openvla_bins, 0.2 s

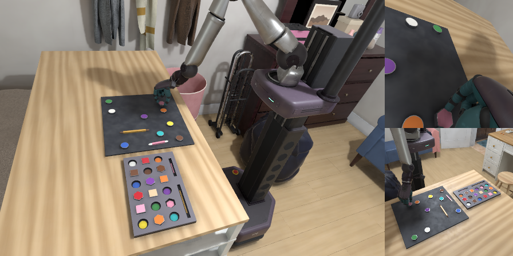R -153 -129 1149, -14 75 64, -92 -34 20, 15, tips 15 25 124, 15 66 125, 7 44 70, -10 40 61, -21 39 56. Base. Camera 1591, 14 -75 -64

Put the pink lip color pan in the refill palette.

133 136 107 127 120 122 0 128 129 128 128 128 128 128 128 126 128 128 127 129 129 127 128 128 128
